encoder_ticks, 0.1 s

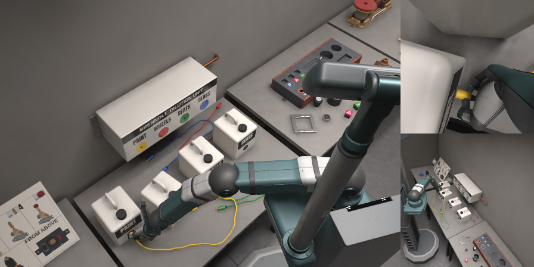R joints -75 88 60 8 165, 248 662 38, 7 87 -49, 8 -50 -86, 3, tips 17 34 106, 19 58 107, 6 45 62. Torso joints 824. Base. Camera -374 543 1469, 59 -15 -79, -25 -97 0
1199,3055,2727,2136,3923,3,17,34,106,19,58,107,6,45,62,824,0,0,2048

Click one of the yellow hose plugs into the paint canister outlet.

1196,3057,2724,2138,3926,0,20,50,97,22,42,98,6,46,61,824,0,0,2048
